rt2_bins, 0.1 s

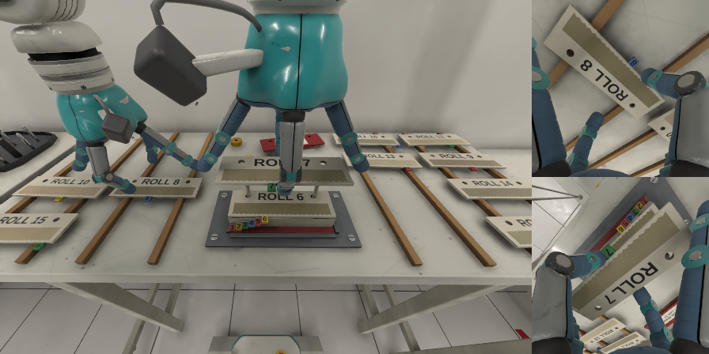R 311 -19 107, -1 0 -100, 100 0 -1, 42, tips 0 -27 123, 86 0 117, 0 28 123, -86 0 117. L 375 202 46, 0 0 -100, -100 0 0, 56, tips 0 35 123, 94 0 110, 0 -35 123, -93 0 111. Base. Head 0 43. Camera 159 0 234, 73 0 -68, 0 -100 0

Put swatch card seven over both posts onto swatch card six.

0 129 128 127 126 128 128 200 128 128 128 128 128 128 128 128 128 128 128 128 128 128 128 128 128 128 141 128 128 128 128 128 128 128 128 128 128 128 128 128 128 128 128 128
